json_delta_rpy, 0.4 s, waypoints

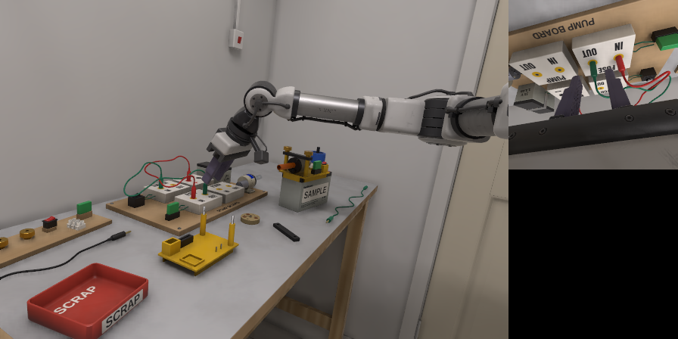R 832 -227 868, 50 -1 -87, 0 100 -1, 35. Base. Camera 377 411 1079, 46 -86 -23, -86 -49 10

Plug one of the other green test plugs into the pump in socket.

{"arm": {"position": {"x": -52.8, "y": 8.8, "z": 119.5}, "rotation": {"roll": 0.4, "pitch": 13.9, "yaw": -19.9}}}
